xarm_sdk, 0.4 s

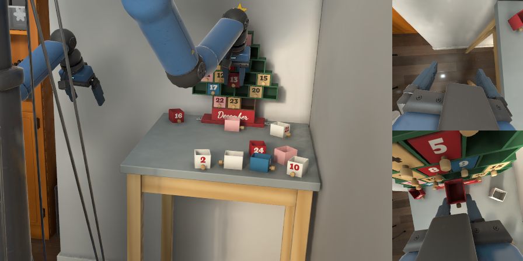R 730 -288 933, 46 7 -88, 16 -99 0, 40. L 549 149 863, 50 -5 -87, -9 -100 0, 94. Base. Camera -852 -651 1259, 91 28 -30, 30 -95 4
right.set_servo_cartesian([729.9, -287.6, 932.6, -180.0, -27.9, 9.0])
right.set_gripper_position(358)
left.set_servo_cartesian([549.1, 149.5, 862.8, 179.8, -29.8, -4.8])
left.set_gripper_position(850)
base.move(0.0, 0.0, 0.0)

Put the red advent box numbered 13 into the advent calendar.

right.set_servo_cartesian([734.7, -286.9, 931.6, -180.0, -28.0, 9.0])
right.set_gripper_position(306)
left.set_servo_cartesian([548.7, 149.2, 863.2, 179.8, -29.9, -4.8])
base.move(-0.1, 0.0, 0.0)
